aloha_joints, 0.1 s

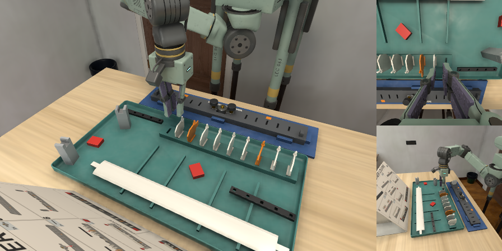R joints 60 112 -71 112 -62 98 51, 636 15 100, -1 0 -100, 12 -99 0, 15. Torso joints 577. Base. Camera 1009 312 468, -61 -42 -67, -55 83 -2
[1.039, 1.953, -1.245, 1.949, -1.087, 1.714, 0.888, 0.13, 0.577, 0.000, 0.000, 0.000]

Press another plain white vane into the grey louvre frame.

[0.982, 1.938, -1.292, 1.931, -1.128, 1.682, 0.906, 0.13, 0.576, 0.000, 0.000, 0.000]
